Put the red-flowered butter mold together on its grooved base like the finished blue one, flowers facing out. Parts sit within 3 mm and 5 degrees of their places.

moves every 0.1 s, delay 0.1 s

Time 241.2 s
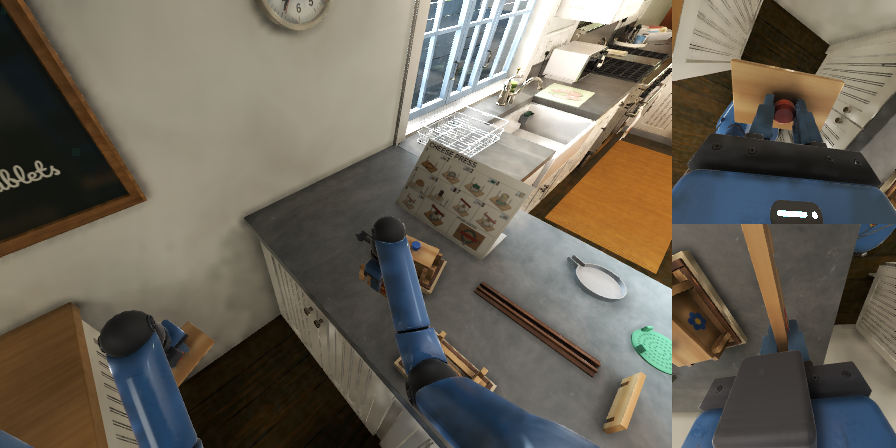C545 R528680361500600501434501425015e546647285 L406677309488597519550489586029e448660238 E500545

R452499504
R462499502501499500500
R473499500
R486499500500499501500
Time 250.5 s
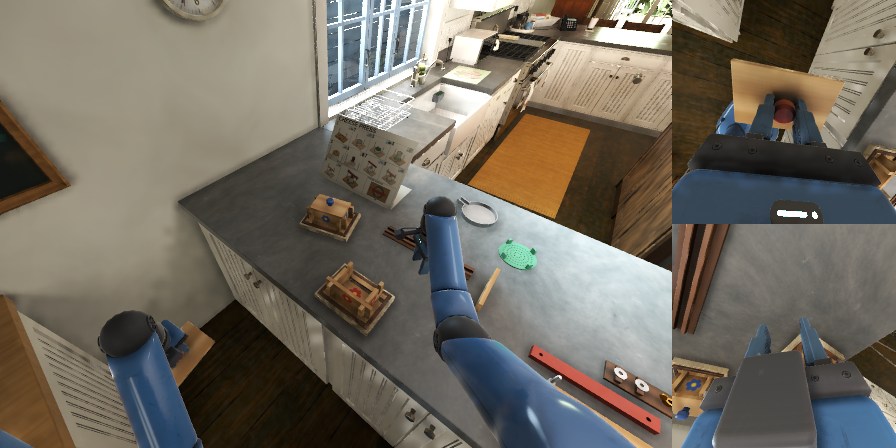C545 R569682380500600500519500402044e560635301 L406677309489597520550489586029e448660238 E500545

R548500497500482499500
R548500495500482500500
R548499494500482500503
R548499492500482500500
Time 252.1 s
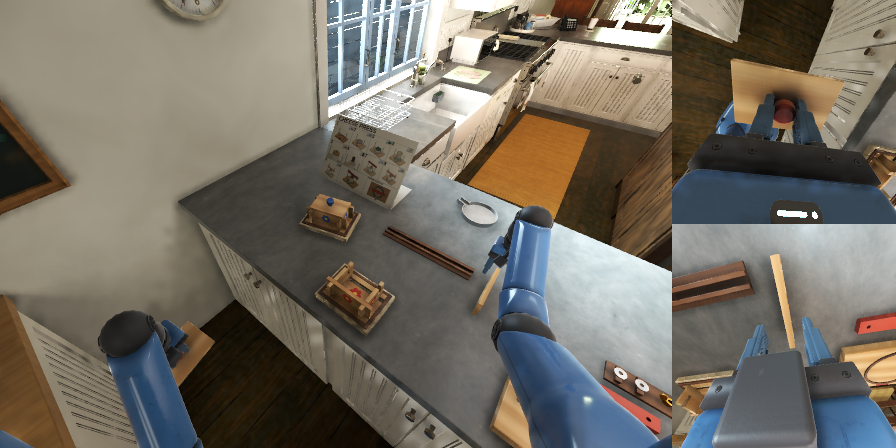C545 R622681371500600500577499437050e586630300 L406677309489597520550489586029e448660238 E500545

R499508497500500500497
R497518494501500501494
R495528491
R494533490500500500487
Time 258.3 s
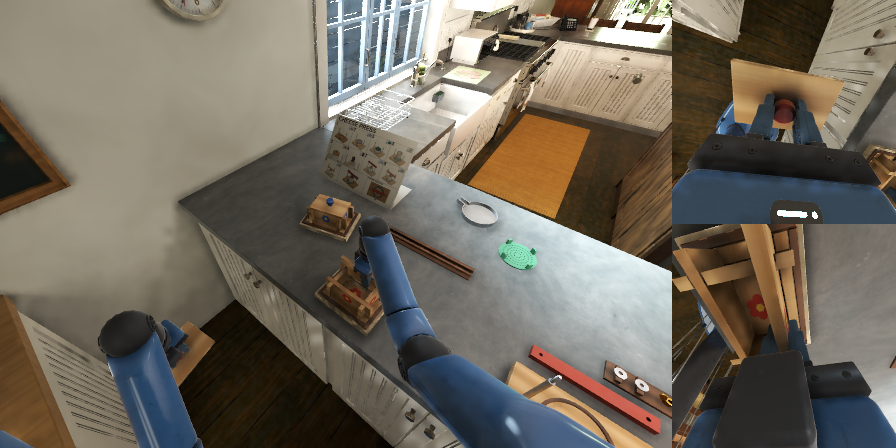C545 R525691371501600500564500577015e543641294 L406677309489597520550489586029e448660238 E500545

R500501499
R500503499
R499505500
R499507500
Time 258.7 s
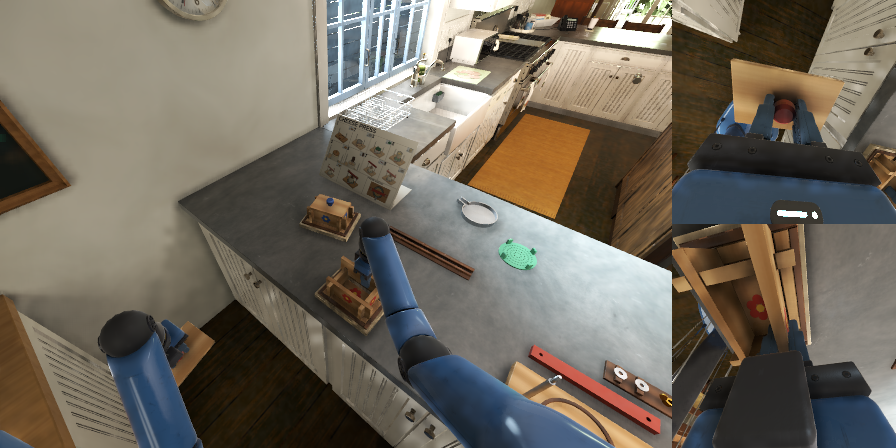C545 R525692371501600500564500577015e543641294 L406677309489597520550489586029e448660238 E500545

R500509499
R500511499500499501500
R500511500
R500510500500500500500
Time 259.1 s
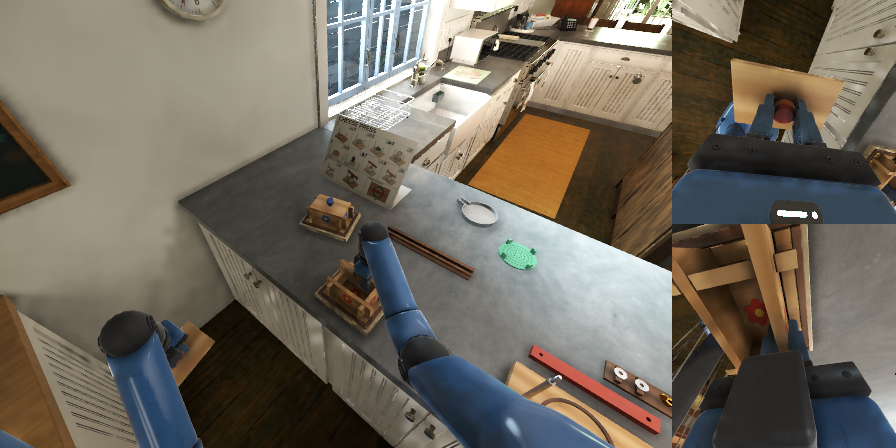C545 R525697371500600499563501577015e543641293 L406677309489597520550489586029e448660238 E500545

R500508500
R500506500
R500503500
R500502499
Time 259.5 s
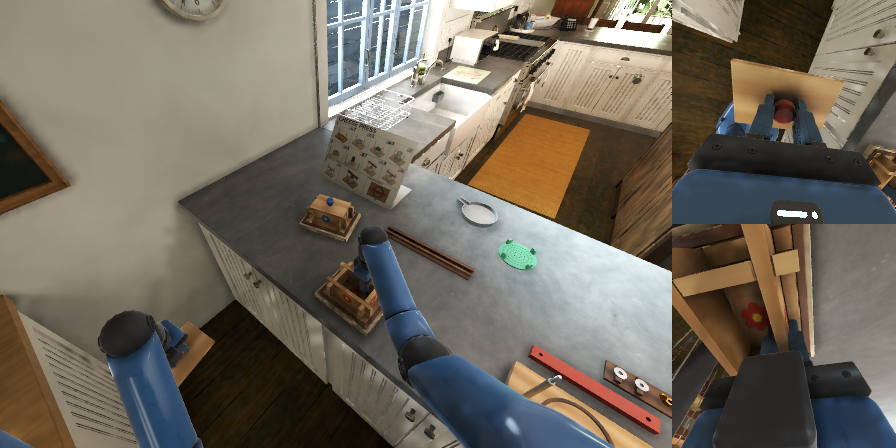C545 R525700371500600499563500577015e543641294 L406677309489597520550489586029e448660238 E500545

hold
hold
R500503500500500501518
R500501500 L501499502500499500500
R500493500 L505499511501496499500
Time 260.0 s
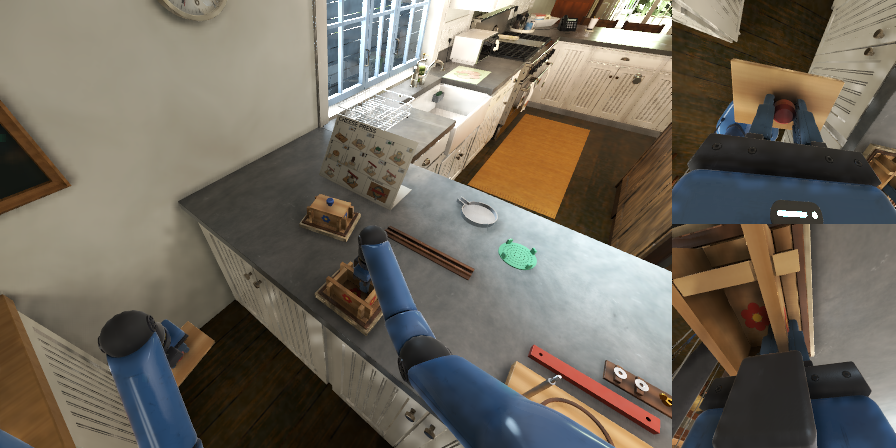C545 R525700371500600499563500577015e543641294 L406677309489597520550489586029e448660238 E500545

R500482500 L510499522501492498500
R500470500 L516499531501487496500
R502463499 L522499537501484495500
R513467495 L527499540502484494500
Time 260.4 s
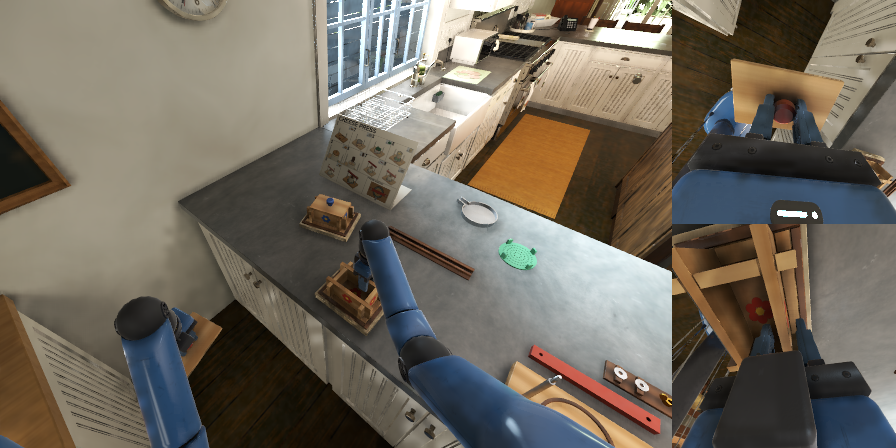C545 R525692371500600500563500577033e543641293 L410677318489598519539486591029e446660244 E500545

R526476489 L531499540502484493500
R537488482 L535498538501483492500
R544497478500500500500 L538498536501483492500
R546501475503500500500 L540498534500484493500
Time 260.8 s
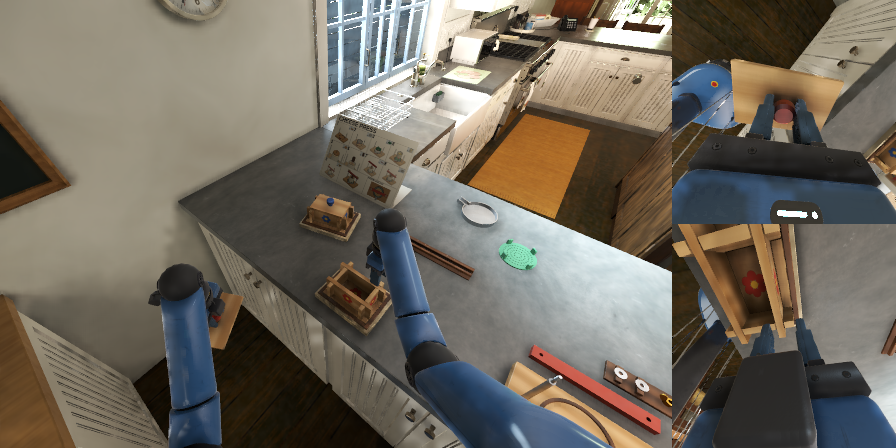C545 R535681367500600500563500577033e548644290 L424677336494598518513482598029e444658257 E500545

R544502473505500500500 L541498531499484494500
R541501472506500499500 L542499528498484495500
R540501470505500499500 L544499526497484495500
R539501467505500499500 L545499524496485495500
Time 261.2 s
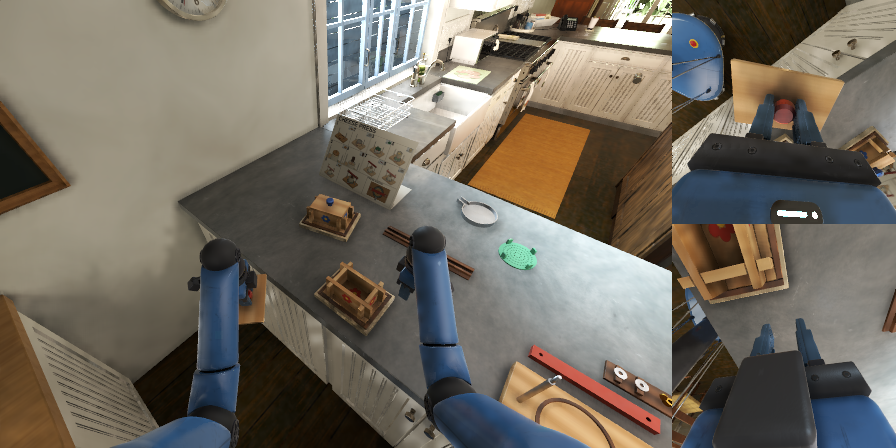C545 R554682355499600507563495577033e555652276 L441676350498599516486484598029e446654269 E500545

R537501465504500498500 L547499522495485496500
R535501463503501497500 L548498519495485498500
R533501461 L549498516495485498500
R529501460501500498500 L549499513494486499500
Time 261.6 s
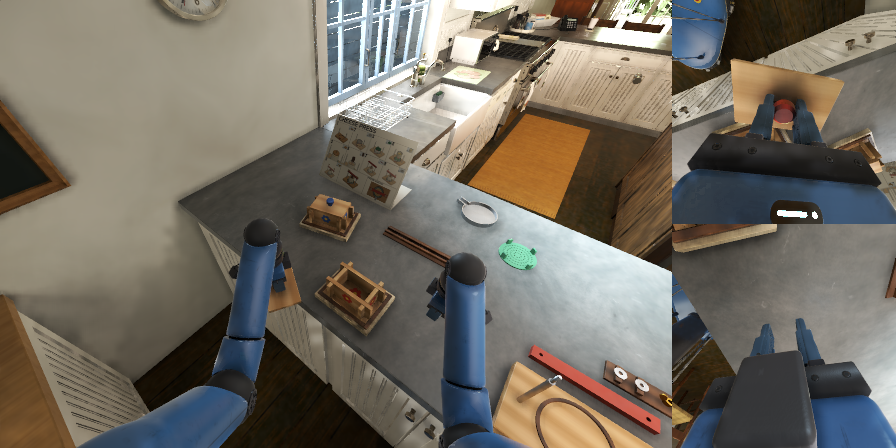C545 R571682340502599514563488576033e559657260 L462676360500600508463492593029e453649282 E500545

R525501461501500498500 L549499511494486500500
R519501466500500498500 L550498509496486500500
R513500475500500498500 L551498507499486500500
R506500487 L551499505500486500500
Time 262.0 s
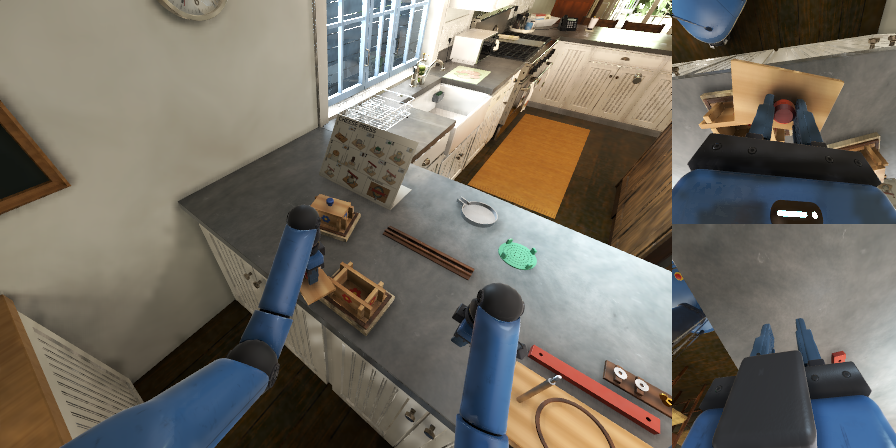C545 R582682324504599515563486576033e558660246 L484676366500600500443500582029e463641292 E500545

R502500496 L551499503500487499500
L549499502500488499500
R500500500 L544501500500489500500
L530506498501492500500
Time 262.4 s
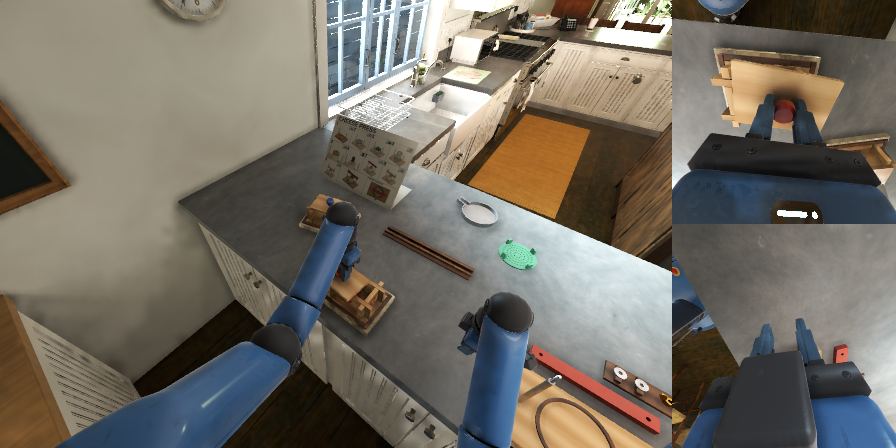C545 R584682320505599516563485576033e557660244 L507676368500600499428500569029e474634297 E500545

L516510498501496499500
L505506499500498499500
L500501500
hold
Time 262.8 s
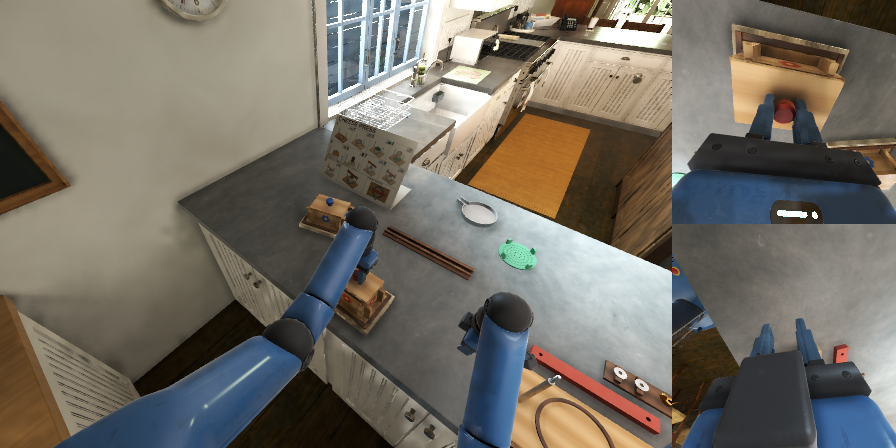C545 R584683320505599515563485576033e557660244 L516679367500600500422500563029e479631297 E500545

hold
L500501500
L500503499
L499505499
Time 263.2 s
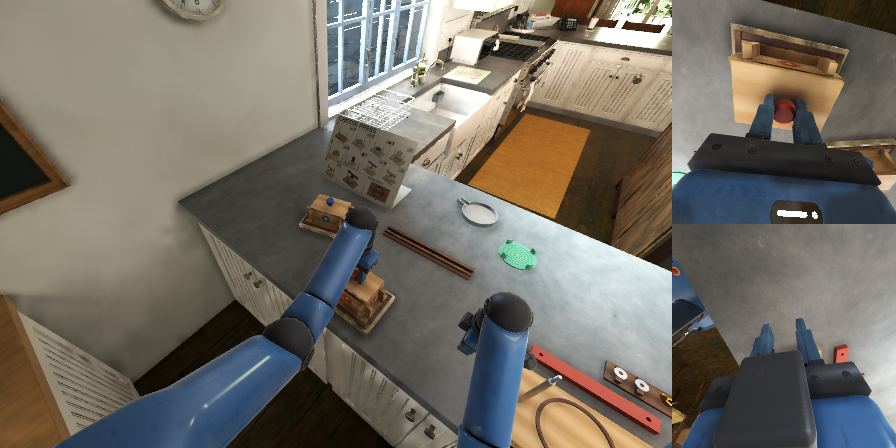C545 R584682320505599515563485576033e557660243 L516680367500600500422500563029e479631297 E500545

L499506499501500500500
L499506500
L500506500
L500506500
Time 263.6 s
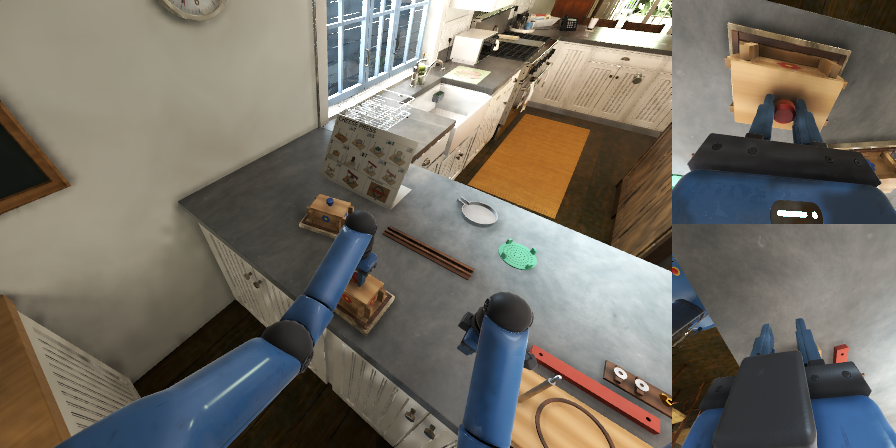C545 R584682320505599515563485576033e557660244 L516683367500600500422500563029e479632296 E500545

L500505500
L500503500
hold
hold
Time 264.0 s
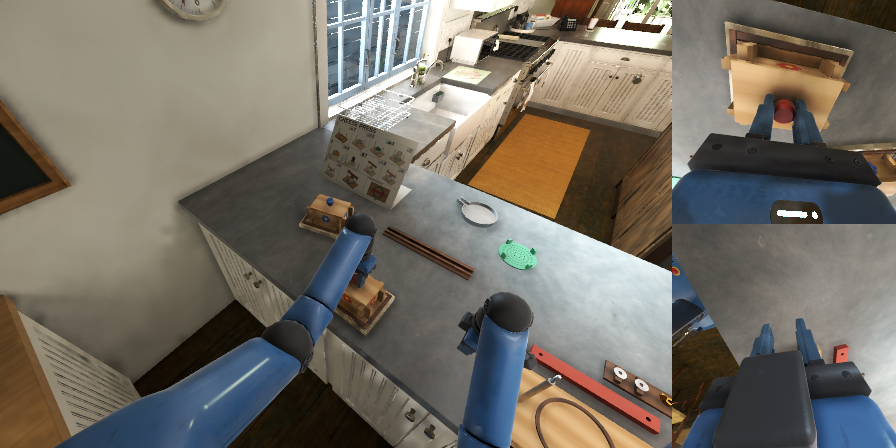C545 R584682320505599515563485576033e557660244 L516684368500600500422500563029e478632297 E500545

hold
L500503500500500500521
L500501500499500500500
L500494500
L499483500
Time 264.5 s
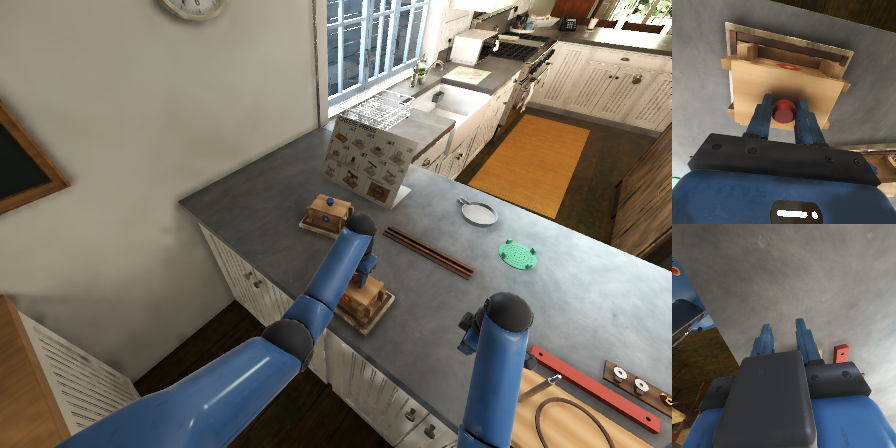C545 R584682320505599515563485576033e557660244 L516684367500600500422500563040e479632297 E500545

L494473499
L485470498
L469481495501500500500
L456494493503500499500
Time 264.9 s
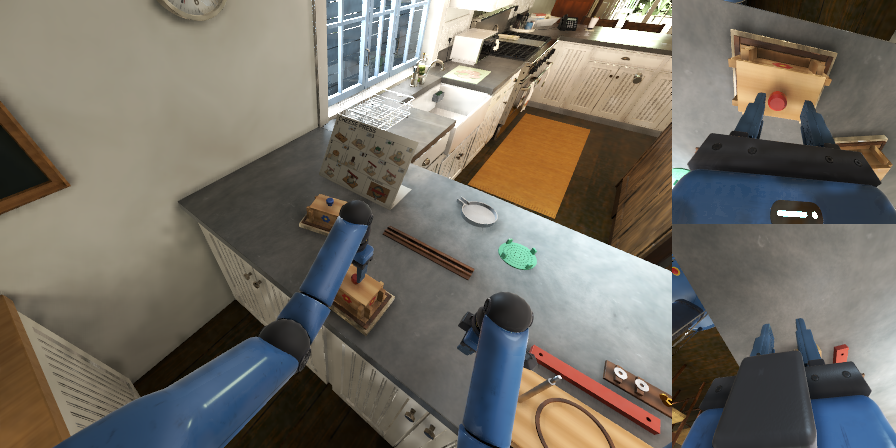C545 R584683320505599515563485576033e557660243 L511673367500600500422500563050e477632297 E500545

L450501491504500498500
L449502489506500498500
L451502486506500499500
L453502484506500500500
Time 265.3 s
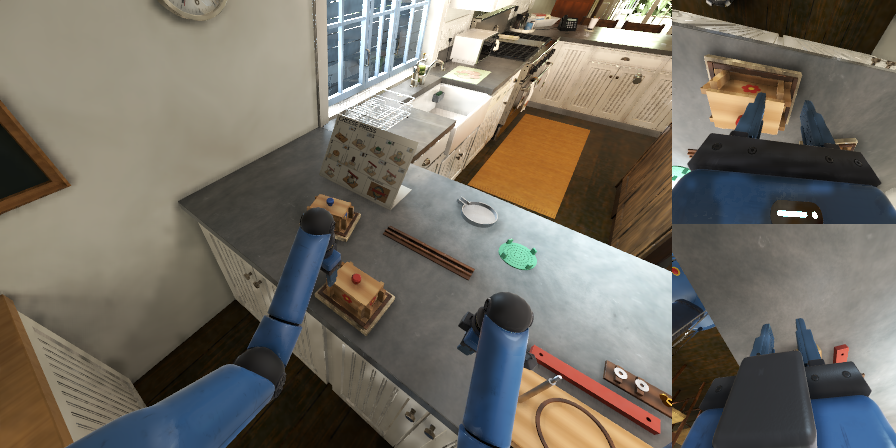C545 R584682320505599515563485576033e557660243 L489673362503600508422497563050e466643288 E500545

L454502482506500500500
L454502480506500500500
L454501478505500501500
L455502476504500502500
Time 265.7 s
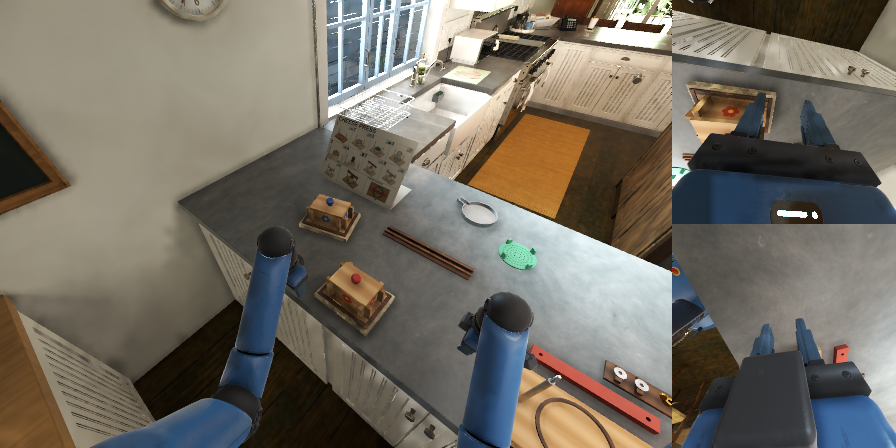C545 R584682320505599515563485576033e557660244 L469674354504598518422492562050e455652275 E500545

L458502473504499502500
L460502470504499502500
L462501468502500503500
L466501468501500503500
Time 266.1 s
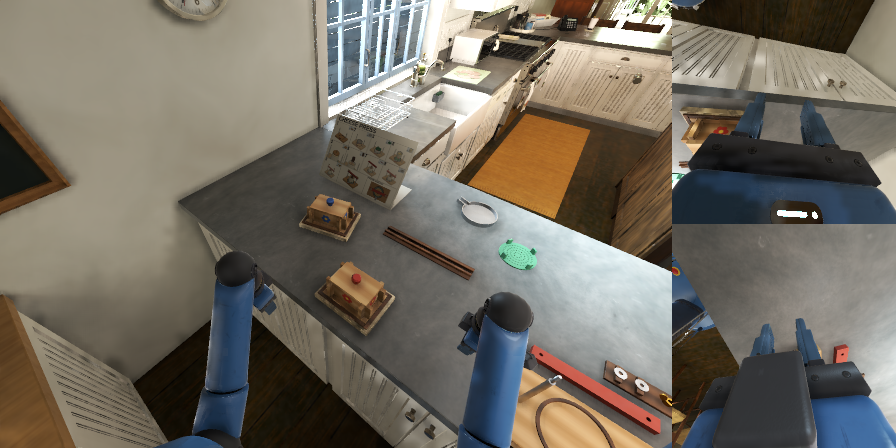C545 R584682320505599515563485576033e557660243 L450674341501597524422486561050e449657260 E500545

L473502473
L480502479500500502500
L489501489500500502500
L497500497
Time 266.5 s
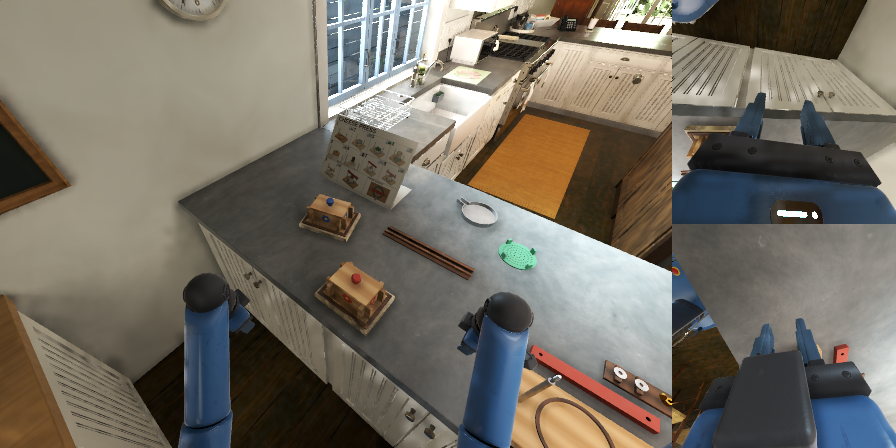C545 R584682320505599515563485576033e557660244 L440675330498597525423483561050e447659248 E500545

hold
hold
hold
hold
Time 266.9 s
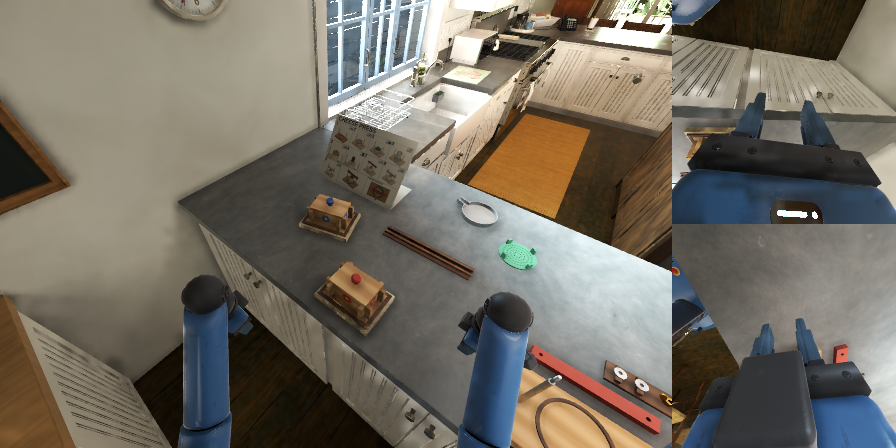C545 R584683320505599515563485576033e557660243 L439675330498597525423483561050e447659247 E500545

hold
hold
hold
hold
hold
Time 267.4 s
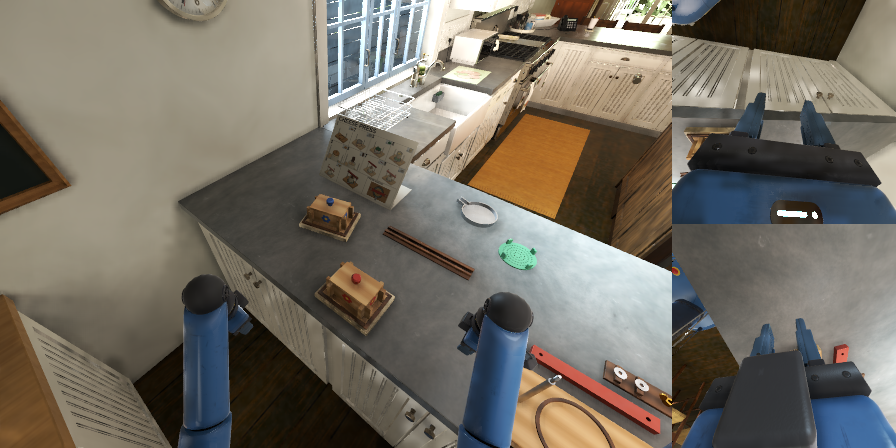C545 R584682320505599515563485576033e557660244 L439675330498597525423483561050e447659247 E500545

hold
hold
hold
hold
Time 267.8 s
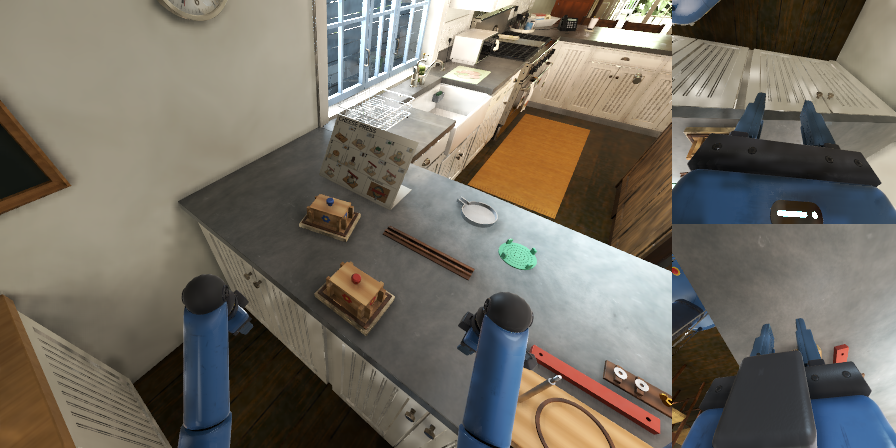C545 R584682320505599515563485576033e557660244 L439675330498597525423483561050e447659247 E500545

done
